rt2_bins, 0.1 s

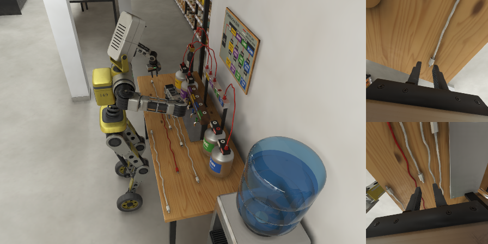R 350 -40 101, 6 -19 -98, 100 0 6, 29. L 307 521 89, 6 19 -98, -99 -14 -9, 29. Base. Camera 65 -1419 1321, 19 72 -67, 97 -22 4

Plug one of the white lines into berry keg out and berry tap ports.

0 125 127 121 123 131 132 187 124 132 124 133 133 124 187 128 128 128
